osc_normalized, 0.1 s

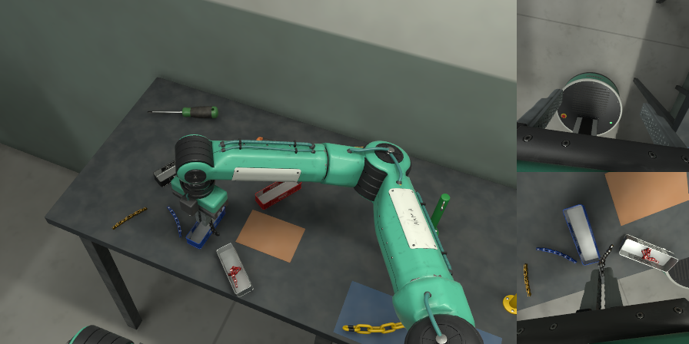R 588 -433 128, 2 -1 -100, -98 18 -2, 6. L 500 -33 212, 0 0 -100, 0 -100 0, 110. Camera 216 88 1115, 25 -55 -80, -91 -40 -1

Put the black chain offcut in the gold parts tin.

[-0.082, -0.126, 0.001, -0.001, -0.003, 0.048, 0.99, -0.001, -0.001, 0.000, 0.000, 0.000, 0.000, -1.00]
